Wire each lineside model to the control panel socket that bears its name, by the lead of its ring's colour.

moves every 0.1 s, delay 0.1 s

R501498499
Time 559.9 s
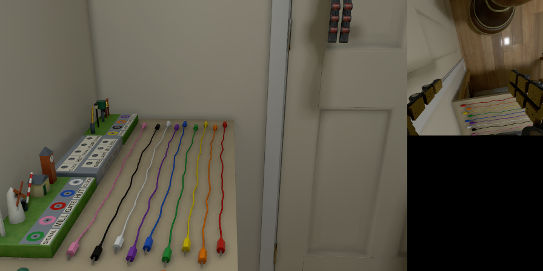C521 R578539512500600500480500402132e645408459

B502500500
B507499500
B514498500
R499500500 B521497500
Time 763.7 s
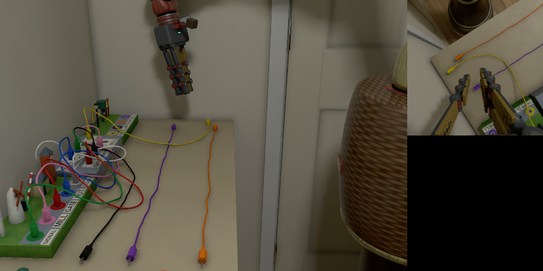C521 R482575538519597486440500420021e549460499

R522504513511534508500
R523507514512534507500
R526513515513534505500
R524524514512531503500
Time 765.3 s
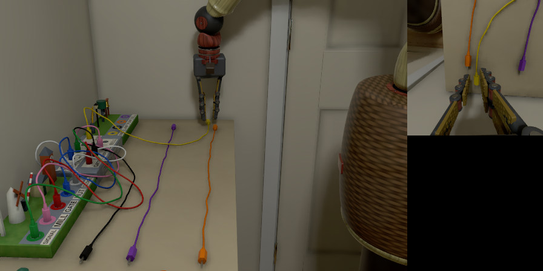C521 R499599549500600509400500494021e564461496

hold
R501498498
hold
R501498498
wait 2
R499502500500501500500
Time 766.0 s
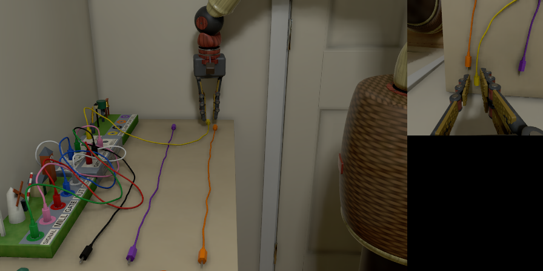C521 R499599548499600509400500494021e564461496

R498506502500502500500
R498509501500502500500
R499509500
R501507499
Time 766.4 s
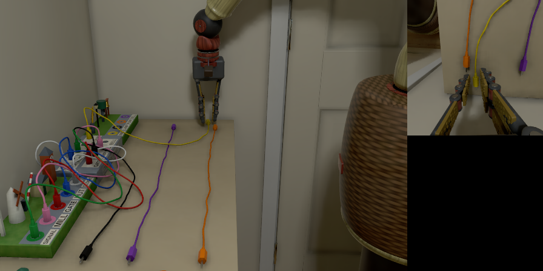C521 R498601549500600508400500496021e562463497

R501505499
R501502499
R501501499
hold
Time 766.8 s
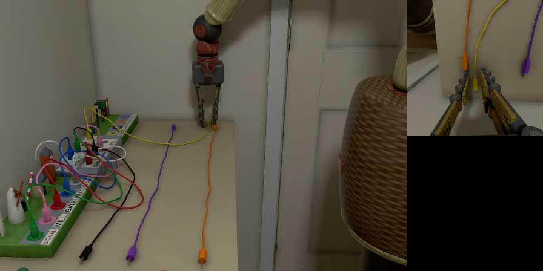C521 R498604549500600508400500497021e561465498

R501499499
hold
hold
R501499499500500500478
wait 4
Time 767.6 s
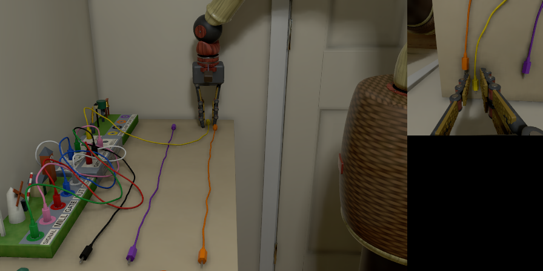C521 R498605549500600508400500497020e561465498

hold
hold
hold
hold
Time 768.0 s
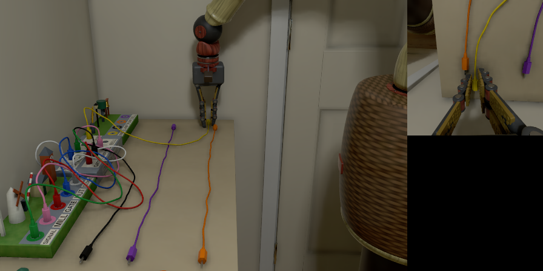C521 R498605549500600508400500496013e561465498

hold
R500491497
R500479494e504492493
R496464485498503500500e506485489
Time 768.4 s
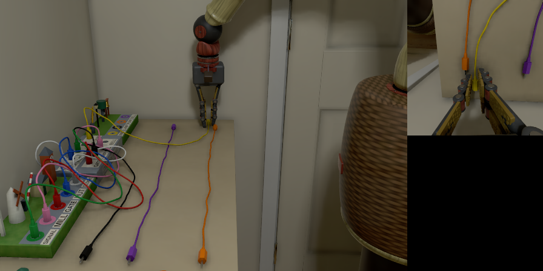C521 R498604549500600508400500496012e561464498

R488454473493508500500e504483489
R480455466487514500500
R478467466482518501500
R479479469479520503500
